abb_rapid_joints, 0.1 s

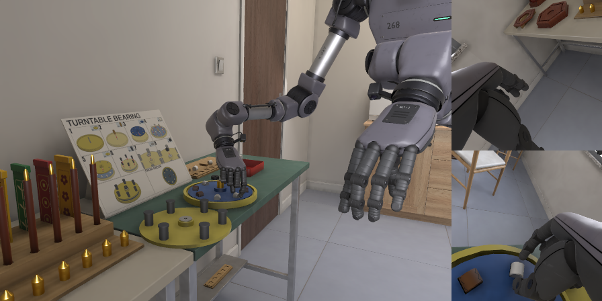R joints 6 23 82 59 -82 -80, 423 -332 41, 0 0 -100, 27 96 0, 14, tips 15 26 124, 22 67 125, 5 44 69, -12 41 60, -27 38 55. L joints 23 -11 88 -12 -74 0, 603 194 204, 0 0 -100, -100 0 0, 96, tips 15 12 123, 26 -105 124, 5 -106 125, -16 -106 122, -40 -102 103. Torso joints 573. Base. Camera 1047 419 360, -60 -78 -19, -79 61 1
T_ROB_R: MoveAbsJ [6.5,23.1,82.3,59.1,-82.0,-79.9], vmax, fine, tool0;
T_ROB_R: g_MoveTo 14.3;
T_ROB_R: Set_thumb [14.5,26.4,124.2];
T_ROB_R: Set_index [22.3,67.3,125.4];
T_ROB_R: Set_middle [5.0,44.0,68.6];
T_ROB_R: Set_ring [-11.5,41.3,60.3];
T_ROB_R: Set_little [-27.3,38.3,55.1];
T_ROB_L: MoveAbsJ [22.9,-11.5,88.0,-11.6,-73.9,0.5], vmax, fine, tool0;
T_ROB_L: g_MoveTo 96.0;
T_ROB_L: Set_thumb [15.0,12.0,123.1];
T_ROB_L: Set_index [25.9,-105.4,124.4];
T_ROB_L: Set_middle [5.0,-106.2,125.3];
T_ROB_L: Set_ring [-16.1,-106.3,121.7];
T_ROB_L: Set_little [-39.7,-102.0,103.2];
Set_torso [573.2];
Set_base [0.0,0.0,0.0];

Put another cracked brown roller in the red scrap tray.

T_ROB_R: MoveAbsJ [4.9,25.0,86.9,61.0,-82.4,-76.3], vmax, fine, tool0;
T_ROB_R: g_MoveTo 15.8;
T_ROB_R: Set_thumb [14.6,25.2,124.2];
T_ROB_R: Set_index [22.0,68.4,125.4];
T_ROB_R: Set_middle [5.0,43.0,73.6];
T_ROB_R: Set_ring [-11.6,40.5,64.6];
T_ROB_R: Set_little [-27.4,37.9,58.3];
Set_base [0.1,0.0,0.0];
